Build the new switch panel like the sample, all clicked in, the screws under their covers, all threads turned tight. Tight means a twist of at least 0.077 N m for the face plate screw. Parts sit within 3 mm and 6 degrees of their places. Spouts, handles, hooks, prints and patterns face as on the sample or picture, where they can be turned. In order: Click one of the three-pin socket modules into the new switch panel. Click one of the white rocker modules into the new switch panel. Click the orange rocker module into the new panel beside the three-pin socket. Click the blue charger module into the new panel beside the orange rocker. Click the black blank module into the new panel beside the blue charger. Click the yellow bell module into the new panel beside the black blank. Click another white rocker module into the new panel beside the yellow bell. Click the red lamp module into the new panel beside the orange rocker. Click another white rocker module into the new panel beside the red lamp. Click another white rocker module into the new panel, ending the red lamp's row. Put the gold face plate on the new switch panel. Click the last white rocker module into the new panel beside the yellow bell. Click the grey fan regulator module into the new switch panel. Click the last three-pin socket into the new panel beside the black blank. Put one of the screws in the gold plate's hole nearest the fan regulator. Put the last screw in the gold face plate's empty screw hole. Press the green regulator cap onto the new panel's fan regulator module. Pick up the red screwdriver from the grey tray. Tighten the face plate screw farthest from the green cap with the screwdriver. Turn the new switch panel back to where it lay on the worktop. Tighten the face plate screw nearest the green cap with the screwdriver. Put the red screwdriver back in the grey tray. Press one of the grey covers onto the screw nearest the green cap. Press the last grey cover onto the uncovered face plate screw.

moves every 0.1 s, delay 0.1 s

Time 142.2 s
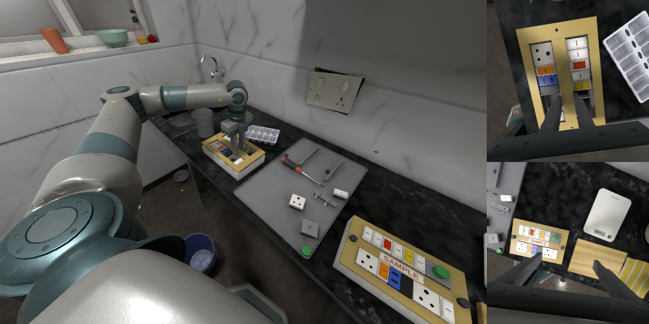C545 R632577259500600500584500445128e656539184 L494624391500600502572499569028e412557368

L499499499
L499490499
L499488499
L499488499
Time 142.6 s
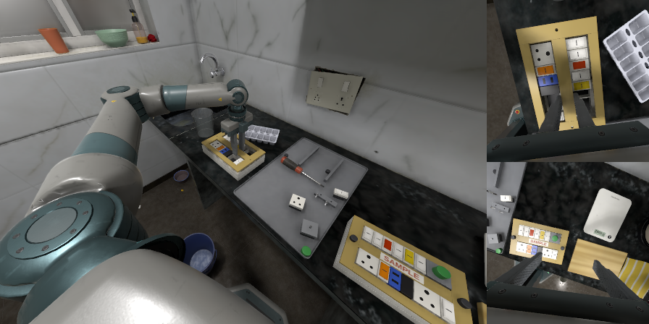C545 R632578259500600500584500445128e656539183 L494623390500600500573500569028e412557367

hold
hold
hold
hold
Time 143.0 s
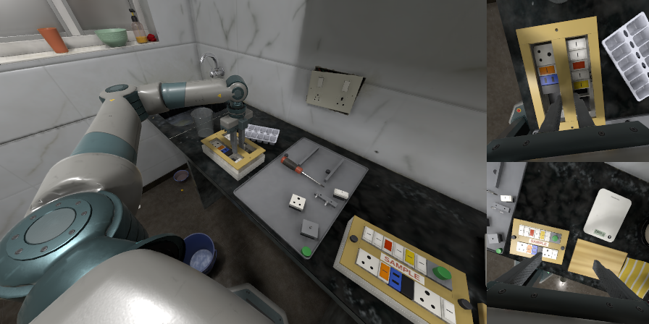C545 R632577259500600500584500445128e656539183 L494620390500600500573500569028e412556367

hold
hold
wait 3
L499502499
L499506499501500500500e500500500
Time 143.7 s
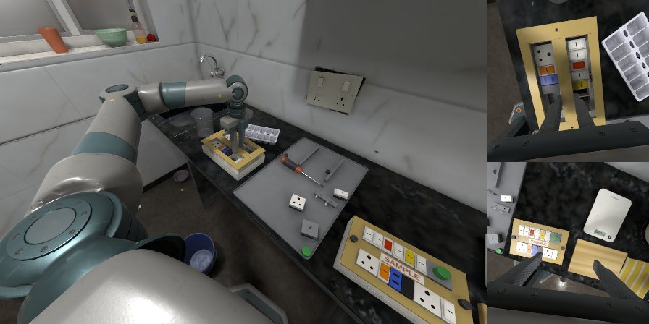C545 R632577259500600500584500445128e656539183 L494620390500600500573500569028e412556367

L499509499e500501500
L499510499
L499511499
L499511499
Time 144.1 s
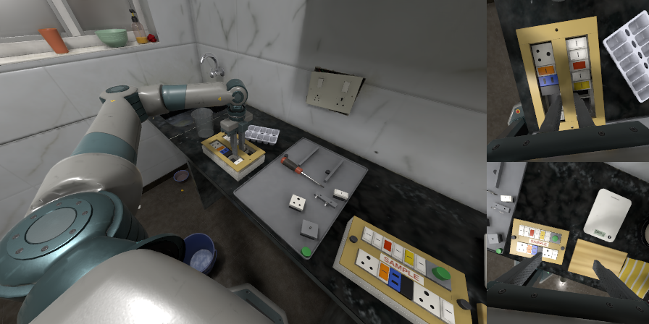C545 R632578259500600500584500445128e656539183 L494624390500600500573500569028e411557367

L500508499
hold
hold
hold
